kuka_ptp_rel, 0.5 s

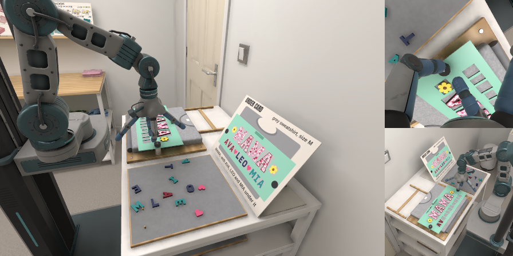R joints 91 -102 4 123 0 53 -84, 354 -107 105, 0 0 -100, -9 100 0, 23, tips 0 -21 157, 124 0 138, 0 21 157, -124 0 138. Torso joints 577. Base. Camera 307 -775 507, 26 83 -49, 96 -28 2

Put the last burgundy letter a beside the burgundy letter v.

PTP_REL {A1 10.23, A2 16.10, A3 10.86, A4 -12.17, A5 -0.36, A6 1.20, A7 19.90}
GRIP(23.3)
